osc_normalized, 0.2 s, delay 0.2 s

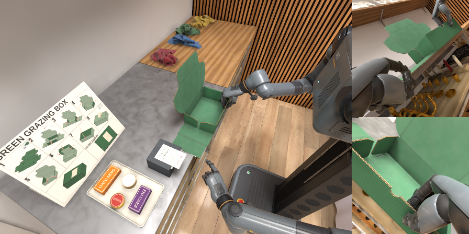R 431 -90 858, 1 -1 -100, 99 14 1, 0, tips 17 40 123, 24 55 124, 6 52 124, -13 50 121. L 382 290 777, 47 -42 -77, -58 51 -64, 0, tips 35 -77 94, 30 -110 121, 6 -41 64, -13 -37 60. Base. Camera 356 658 1555, 30 -59 -75, -89 -45 -1

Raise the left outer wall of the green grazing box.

[0.000, 0.000, 0.000, 0.000, 0.000, 0.000, 0.99, 0.000, 0.000, 0.000, 0.000, 0.000, 0.000, 0.000, 0.000, 0.000, 0.000, 0.000, 0.000, 0.144, -0.071, -0.074, 0.000, 0.000, 0.000, 1.00, 0.000, 0.000, 0.000, 0.000, 0.000, 0.000, 0.000, 0.000, 0.000, 0.000, 0.000, 0.000, 0.000, 0.000, 0.000]
